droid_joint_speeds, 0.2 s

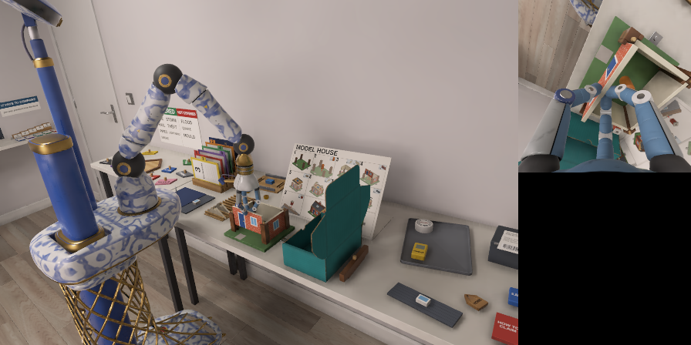R joints 48 30 -2 115 -2 39 -49, 308 -315 922, -7 2 -100, 100 1 -7, 4, tips 0 -13 147, 6 6 144, -6 6 144. Torso joints 582. Base. Camera -496 -1165 1548, 67 64 -38, 66 -75 -10

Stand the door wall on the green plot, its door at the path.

[-0.01, 0.26, 0.00, 0.02, 0.00, -0.28, 0.02, 1.00, 0.000, 0.000, 0.000, 0.000, 0.000, 0.000, 0.000, 0.000, 0.000, 0.000, 0.000, 0.000, 0.00]
